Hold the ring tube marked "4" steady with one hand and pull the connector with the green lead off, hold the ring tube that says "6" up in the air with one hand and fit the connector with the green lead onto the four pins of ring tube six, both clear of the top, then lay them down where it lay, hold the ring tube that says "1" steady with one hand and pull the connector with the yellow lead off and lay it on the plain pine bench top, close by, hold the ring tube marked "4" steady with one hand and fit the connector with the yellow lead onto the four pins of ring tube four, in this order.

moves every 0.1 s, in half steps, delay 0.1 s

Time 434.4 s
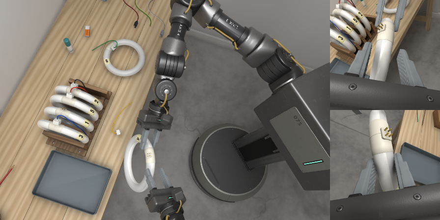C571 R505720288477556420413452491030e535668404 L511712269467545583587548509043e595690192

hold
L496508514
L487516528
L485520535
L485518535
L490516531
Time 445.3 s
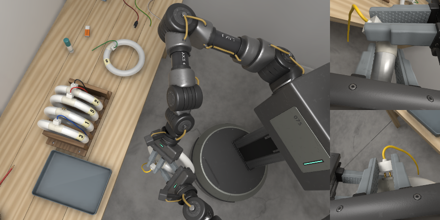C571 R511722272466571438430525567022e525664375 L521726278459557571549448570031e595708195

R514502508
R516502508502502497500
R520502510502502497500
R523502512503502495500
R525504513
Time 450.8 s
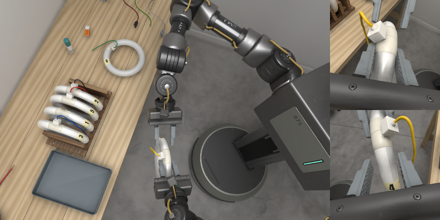C571 R521721289504559419401492489042e534678406 L522720278486556582599509511031e591689199

R503508488
hold
hold
R500500500500498500500
R500500500500498500460
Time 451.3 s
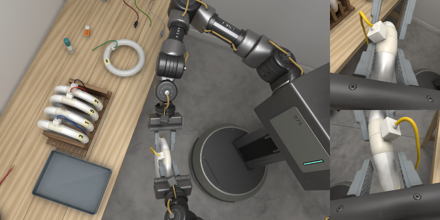C571 R521723287504559419401491489042e533678404 L522720278486556582599509511031e591689199

R500500500500500500460
R501498498500500500460
hold
R502498501500500500470
R502500501
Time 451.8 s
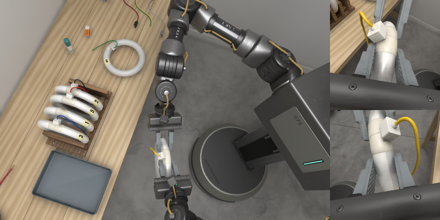C571 R521723287504559419401492488030e533678404 L522719278486556582599509511031e591689199

L502500501500500500510
L500500500500500500508
hold
hold
hold
hold
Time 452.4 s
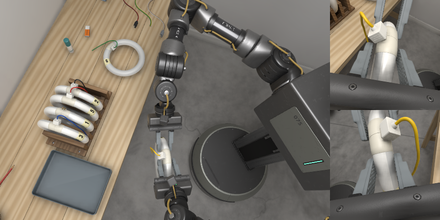C571 R521723287505559419401492488030e533678404 L522719278486556582599509511039e591689199

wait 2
L503492488
L507482474
R501498498 L509472459
L515468450
L526468443
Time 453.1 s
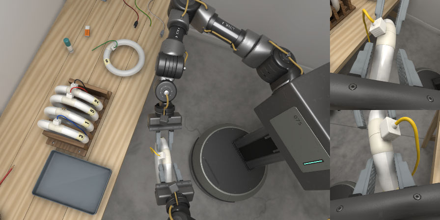C571 R521723287505559419401492488030e533678404 L524715271485556582599509511039e593686195

R499498502500502500500 L537474441
R494496513499512497500 L541482446
R489492526499522494500 L539486453
R480488544500538493500 L531490465
R471484557501548491500 L523492479
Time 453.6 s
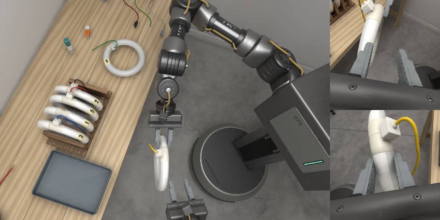C571 R519722291495559420400495503030e536679409 L532710259485556582599509512039e601685183

R464480569500558488500 L512494489
R462478573500562488500
R461478574502566489500e525478528
R459478573502568489500e516470512
R460476572504568490500e506462499
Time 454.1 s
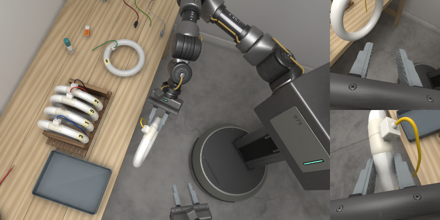C571 R509717310460562433416503554030e543675418 L534710257486556582599509511039e603685181

R460476572504568490500e496458483
R462476573505568492500e489448469
R461476574505568492500e489432458
R460474572506568494500e493408446
R462472573506570494500e502390440
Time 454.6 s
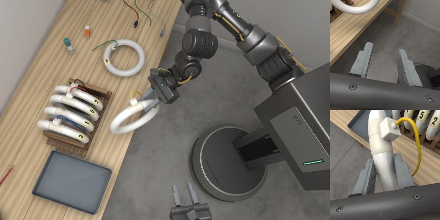C571 R499711328435568466459506591030e542661411 L534710257486556582599509511039e603685181

R464472572507570497500e510384431
R463472574508570495500e517382423
R463472574509570496500e522386415 Le499508502
R459474569509566496500e523400411
R438496551507550497500e504446425
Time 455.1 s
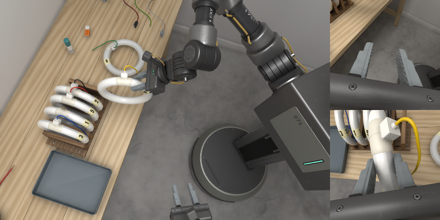C571 R490705345431571511516501599030e546634393 L534710257486556582599509511039e602686182

R413520530503530499500e479496447
R395542517503514499500e458540469
R391552512
R397556511e453568489
R404558511e455574496
